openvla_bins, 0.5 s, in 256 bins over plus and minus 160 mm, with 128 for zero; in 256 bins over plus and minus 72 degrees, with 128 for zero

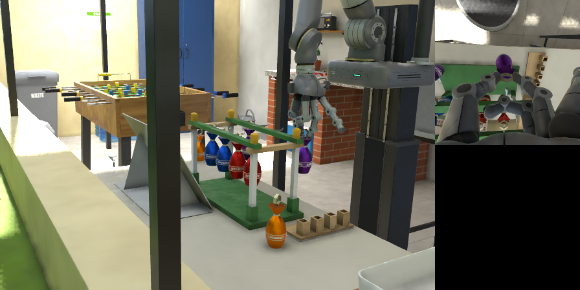R 280 -47 1494, 4 98 17, 49 13 -86, 20, tips 0 -25 176, 30 126 155, 0 19 180, -30 -25 119. Base. Camera 551, 1 -97 -23

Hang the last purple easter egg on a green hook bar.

127 129 126 128 128 128 10 128 128 128 128 128 128 128 128 128 128 128 128 128 128 128
